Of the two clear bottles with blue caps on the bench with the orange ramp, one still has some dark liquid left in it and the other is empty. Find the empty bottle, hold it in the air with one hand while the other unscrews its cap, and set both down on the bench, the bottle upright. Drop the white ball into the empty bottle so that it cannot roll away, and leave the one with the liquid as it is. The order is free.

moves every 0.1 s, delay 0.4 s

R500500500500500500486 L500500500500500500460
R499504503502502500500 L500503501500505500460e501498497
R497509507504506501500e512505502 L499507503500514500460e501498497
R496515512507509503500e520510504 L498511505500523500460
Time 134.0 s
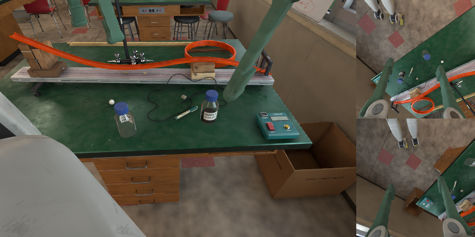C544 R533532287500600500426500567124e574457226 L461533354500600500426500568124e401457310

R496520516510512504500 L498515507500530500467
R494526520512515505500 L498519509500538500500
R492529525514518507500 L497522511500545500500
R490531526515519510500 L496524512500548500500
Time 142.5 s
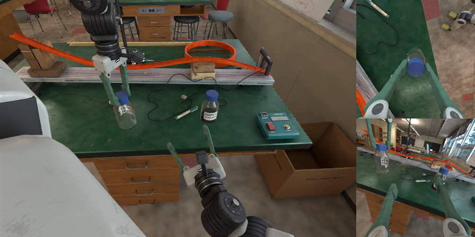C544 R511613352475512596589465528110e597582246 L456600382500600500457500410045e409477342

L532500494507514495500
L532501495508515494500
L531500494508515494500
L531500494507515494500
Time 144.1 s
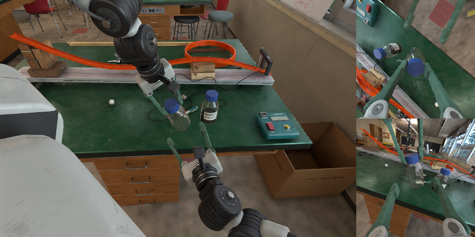C544 R509614360475512596589465528100e592582249 L499601374529593523418537456045e419480349

R493503527
R495502521
R496502515
R498501508
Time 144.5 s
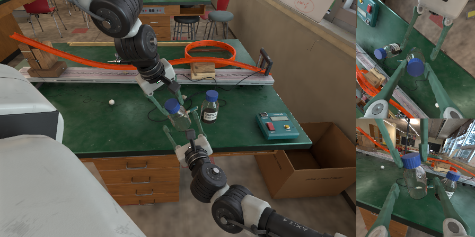C544 R504616376475511596589465528100e580583254 L499601374529593523418537456045e419480349

R499500502
hold
R500500499500500500460
R500500500500500500460
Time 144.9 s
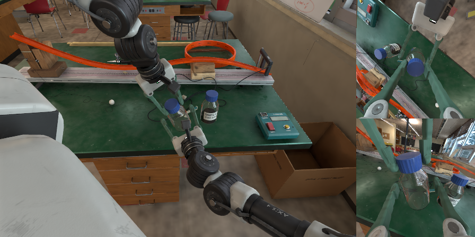C544 R503617383475511596589465528100e573583257 L499601374529593523418537456045e419480349

R500500500500500500460
R500500500500500500460
R500500500500500500460
R500500500500500500490
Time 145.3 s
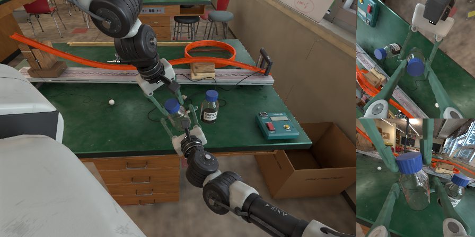C544 R503617383475511596589465528089e573583257 L499601374529593523418537456045e419481349

R500500500500500500490
R500500500500500500490
hold
hold
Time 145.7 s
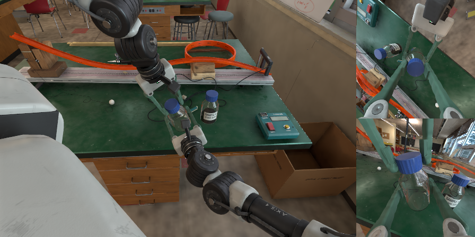C544 R503617383475511596590465528066e573583257 L499601374529593523418537456045e419481349

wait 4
R500499499
hold
hold
hold
L500500500495482495500e488519508
L500500500489463490500e479534514
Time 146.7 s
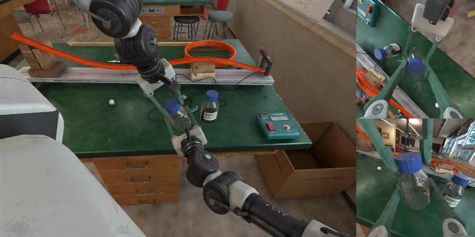C544 R503617383475511596590465527066e573582257 L499601374529593523418537456045e419480349

L500500501487456488500e484527511
L499500501487456488500
L500499500487456488500
L501499499487457488500
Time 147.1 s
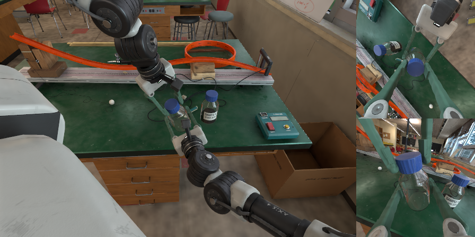C544 R503617383474512596589465529066e574582257 L499601374529593524435537434045e414487352

L501499499487457489500
L500500500487457489500
R499500500 L500500501488457489500
L500500500488457489500
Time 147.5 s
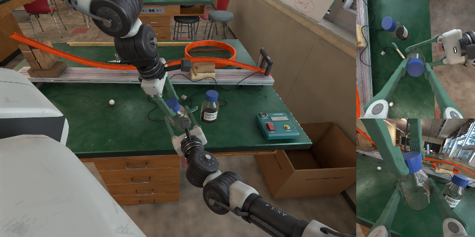C544 R503617383475511596589465527066e573583257 L499601374529593523498525403045e412491353

L500499500487456489500e498506502
L500499500487457489500
L500500500488457489500
L500500500488457489500
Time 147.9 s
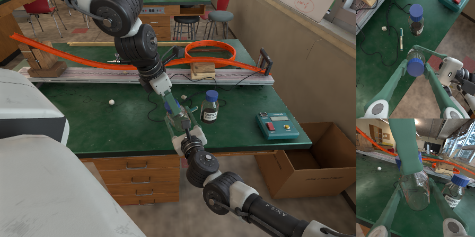C544 R503617383474511596590465528066e573583256 L499601374529593523561501421045e412492354

L500500500487457489500
L500500500486457489500
L500500500486457489500
L500500500487457489500
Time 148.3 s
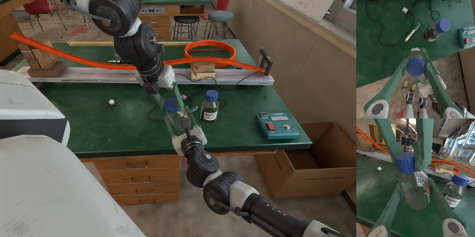C544 R503617383474511596590465528066e573583256 L499600374529593524594476477045e410494354

L501499500487457489500
L501499499486457489500e500505502
L500500499486457489500
L500500500487457488500
